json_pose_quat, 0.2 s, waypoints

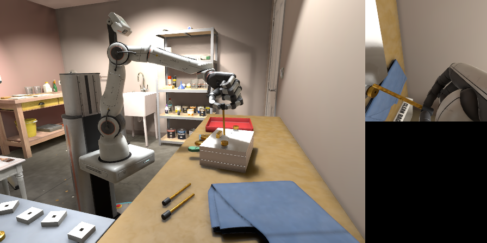R 637 77 244, 17 -86 -48, 98 18 3, 1, tips 25 49 154, 26 80 156, 9 64 89, -14 61 80, -31 60 72. Base. Camera 931 -649 385, -54 81 -24, 84 55 -2
{"arm": {"position": [0.637, 0.077, 0.244], "rotation": [0.398, 0.556, 0.658, -0.315], "gripper": 0.001, "thumb": [0.025, 0.049, 0.154], "index": [0.026, 0.080, 0.156], "middle": [0.009, 0.064, 0.089], "ring": [-0.014, 0.061, 0.080], "little": [-0.031, 0.060, 0.072]}, "base": [0.000, 0.000, 0.000]}

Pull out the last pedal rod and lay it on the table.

{"arm": {"position": [0.641, 0.031, 0.238], "rotation": [0.299, 0.623, 0.685, -0.230], "gripper": 0.000, "thumb": [0.026, 0.063, 0.148], "index": [0.029, 0.067, 0.149], "ring": [-0.014, 0.062, 0.079], "little": [-0.030, 0.059, 0.072]}}
